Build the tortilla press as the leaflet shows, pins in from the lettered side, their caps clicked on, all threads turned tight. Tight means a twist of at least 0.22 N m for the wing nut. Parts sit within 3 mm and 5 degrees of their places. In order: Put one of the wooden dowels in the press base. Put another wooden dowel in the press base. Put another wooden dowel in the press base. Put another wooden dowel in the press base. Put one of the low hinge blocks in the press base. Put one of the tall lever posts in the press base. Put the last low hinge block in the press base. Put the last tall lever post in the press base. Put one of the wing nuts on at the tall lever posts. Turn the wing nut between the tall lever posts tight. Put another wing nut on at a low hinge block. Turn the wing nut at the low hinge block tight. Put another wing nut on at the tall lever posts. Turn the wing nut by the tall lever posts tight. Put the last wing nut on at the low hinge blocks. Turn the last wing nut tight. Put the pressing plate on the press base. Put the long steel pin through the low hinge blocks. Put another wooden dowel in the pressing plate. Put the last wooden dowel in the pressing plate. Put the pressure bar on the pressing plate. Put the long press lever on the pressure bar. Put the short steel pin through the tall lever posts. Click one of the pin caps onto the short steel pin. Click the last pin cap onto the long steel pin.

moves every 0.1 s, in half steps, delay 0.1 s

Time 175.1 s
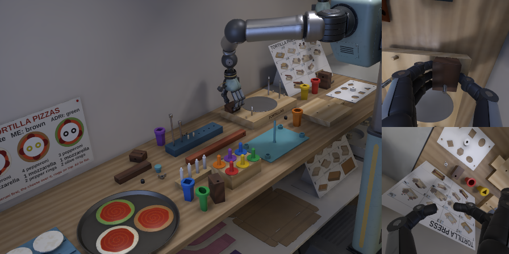C528 R667653804500600499485499401028t500476629i523602629m500522631r477603629e738566785 L538714711504600498433504574044t500532644i523470646m500470647r477470647e540605647

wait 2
Lt500480495i500511497m500512497r500512497
Lt500493499i500504499m500504499r500504499
Lt500501500i500499500m500499500r500499500
hold
Li500499500m500499500r500499500
Lt500500499i500499500m500499500r500499500
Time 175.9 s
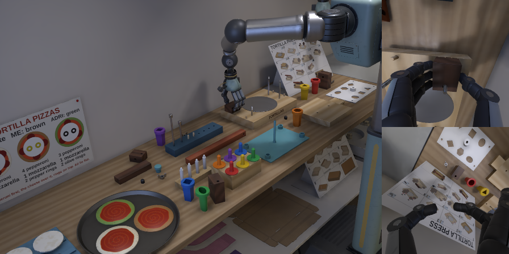C528 R667653804500600499485499401028t500476629i523602629m500522631r477603629e738566785 L538714711504600499433504574049t500534645i523468646m500468647r477468647e540605647

Lt500502500i500497500m500497500r500497500
Lt500507500i500493500m500493500r500493500
Lt500508500i500493500
Lt500505500m500495500
hold
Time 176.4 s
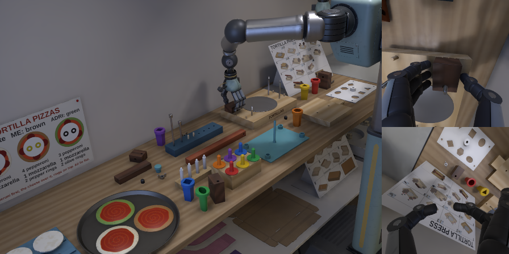C528 R667653803500600499485499401028t500476629i523602629m500522631r477603629e738566785 L538715710504600498433504574062t500541644i523462646m500462647r477462647e540605647

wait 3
Rt500499502i500499501m500502502r500499501
Rt500489510i500492506m500513510r500492506
Rt500470518i500482513m500532517r500482513
Rt500460515i500477514m500540514r500476515
Rt500460506i500479511m500534506r500479512
